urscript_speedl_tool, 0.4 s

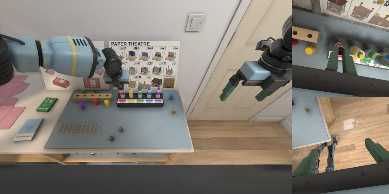R 313 300 251, 0 100 1, 100 0 0, 110. L -136 467 459, 1 97 25, 100 -1 0, 11. Base. Head 0 50. Camera 1396, 0 77 64, 100 0 0

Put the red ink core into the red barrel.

speedl(in_tool([0.000, 0.000, 0.000, 0.00, 0.00, 0.00]), a=5) # right
rq_move(0) # right
speedl(in_tool([0.000, 0.000, 0.001, 0.00, 0.00, 0.00]), a=5) # left
rq_move(190) # left
set_base([0.000, 0.000, 0.000])
set_head([0.00, 0.00])
